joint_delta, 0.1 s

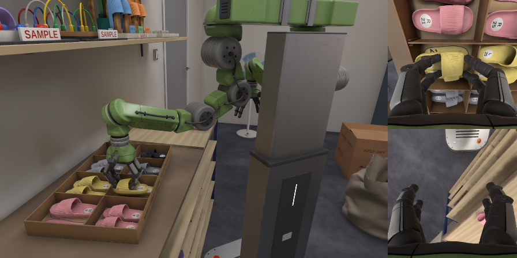R joints -9 -55 92 81 105 165 23, 355 -155 163, 0 0 -100, 0 100 0, 126, tips 18 -74 147, 18 74 147, -18 74 147, -18 -74 147. L joints 96 -26 78 54 129 135 -86, 41 581 84, 0 0 -100, 50 87 -1, 42, tips 18 29 146, 18 -29 146, -18 -28 146, -18 29 146. Torso joints 755. Base. Camera -745 667 575, 85 -38 -36, -40 -92 1

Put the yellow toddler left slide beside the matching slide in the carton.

L504506455517534454524485t500498499i500504499m500503500r500497499 B500500500
